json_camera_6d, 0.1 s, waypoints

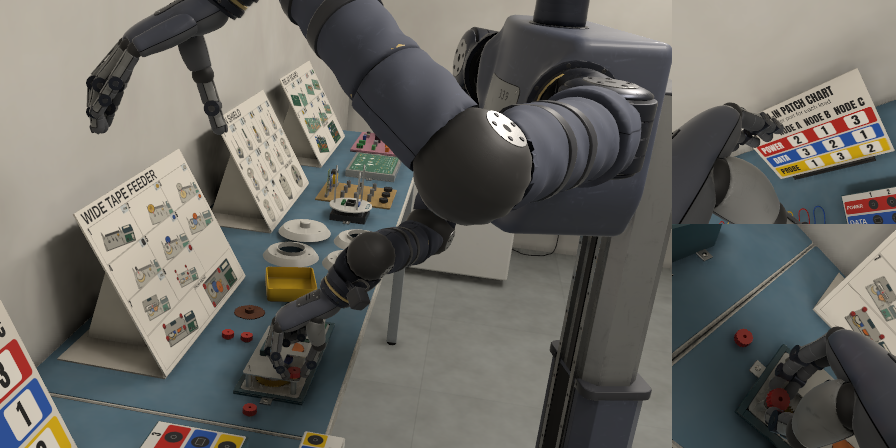R -64 229 1236, -7 94 33, -100 -7 -1, 13, tips 15 33 124, 23 61 125, 6 61 124, -11 43 56, -22 42 51. L -181 -107 815, -7 94 35, 99 3 12, 96, tips 15 12 123, 21 -106 124, 4 -106 125, -13 -107 122, -28 -104 102. Base. Camera 699, 7 -93 -35
{"right": {"position": [-0.064, 0.229, 1.236], "rotation": [-0.009, 0.333, -0.943, -0.998, -0.065, -0.014], "gripper": 0.013, "thumb": [0.015, 0.033, 0.124], "index": [0.023, 0.061, 0.125], "middle": [0.006, 0.061, 0.124], "ring": [-0.011, 0.043, 0.056], "little": [-0.022, 0.042, 0.051]}, "left": {"position": [-0.181, -0.107, 0.815], "rotation": [-0.103, -0.353, 0.930, 0.992, 0.031, 0.122], "gripper": 0.096, "thumb": [0.015, 0.012, 0.123], "index": [0.021, -0.106, 0.124], "middle": [0.004, -0.106, 0.125], "ring": [-0.013, -0.107, 0.122], "little": [-0.028, -0.104, 0.102]}, "base": [0.000, 0.000, 0.000]}

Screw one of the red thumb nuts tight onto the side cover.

{"right": {"position": [-0.064, 0.229, 1.235], "rotation": [-0.629, 0.229, -0.743, -0.774, -0.271, 0.572], "gripper": 0.000, "thumb": [0.017, 0.050, 0.118], "index": [0.022, 0.052, 0.122], "middle": [0.006, 0.054, 0.122], "ring": [-0.010, 0.043, 0.056], "little": [-0.021, 0.041, 0.051]}, "left": {"position": [-0.181, -0.107, 0.815], "rotation": [-0.103, -0.353, 0.930, 0.992, 0.031, 0.122], "gripper": 0.096, "thumb": [0.015, 0.012, 0.123], "index": [0.021, -0.106, 0.124], "middle": [0.004, -0.106, 0.125], "ring": [-0.013, -0.107, 0.122], "little": [-0.028, -0.104, 0.102]}, "base": [0.000, 0.000, -0.001]}
